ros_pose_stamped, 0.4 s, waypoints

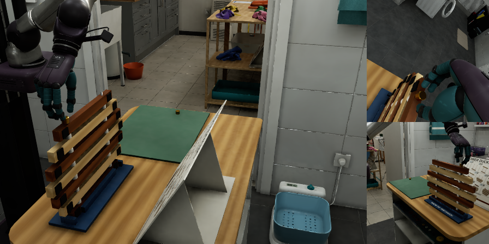R 498 -439 310, 0 2 -100, -4 -100 -2, 28, tips 15 25 124, 23 69 125, 6 68 125, -10 40 66, -22 39 60. Base. Camera 1011 -1160 689, -26 86 -44, 96 28 0
pose: {position: {x: 0.4983, y: -0.4395, z: 0.3102}, orientation: {x: -1.000, y: 0.018, z: 0.002, w: 0.009}}
gripper: {position: 0.0281}
thumb: {thumb_x: 0.0151, thumb_y: 0.0253, thumb_z: 0.1242}
index: {index_x: 0.0235, index_y: 0.0685, index_z: 0.1250}
middle: {middle_x: 0.0064, middle_y: 0.0683, middle_z: 0.1249}
ring: {ring_x: -0.0099, ring_y: 0.0404, ring_z: 0.0659}
little: {little_x: -0.0215, little_y: 0.0391, little_z: 0.0595}
base: {forward: 0.0000, left: 0.0000, turn_left: 0.000}

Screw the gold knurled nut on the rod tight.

pose: {position: {x: 0.4973, y: -0.4411, z: 0.3096}, orientation: {x: -0.916, y: -0.401, z: 0.002, w: 0.004}}
thumb: {thumb_x: 0.0150, thumb_y: 0.0254, thumb_z: 0.1242}
index: {index_x: 0.0234, index_y: 0.0690, index_z: 0.1252}
middle: {middle_x: 0.0064, middle_y: 0.0685, middle_z: 0.1248}
ring: {ring_x: -0.0099, ring_y: 0.0409, ring_z: 0.0659}
little: {little_x: -0.0213, little_y: 0.0391, little_z: 0.0594}
base: {forward: 0.0000, left: 0.0001, turn_left: 0.000}
